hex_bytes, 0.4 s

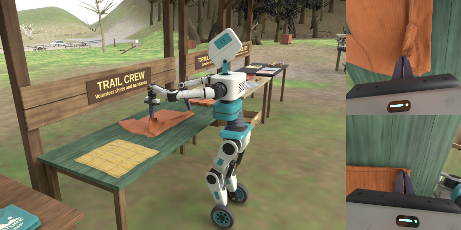R 151 804 2607, 30 94 -18, 80 -35 -49, 4. L -197 739 2212, -7 100 4, 85 8 -51, 4. Base. Camera 1654, -1 31 95, 100 2 0

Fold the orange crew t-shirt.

8077758757C08057FAFFF80172FA298167FB803F49800800800
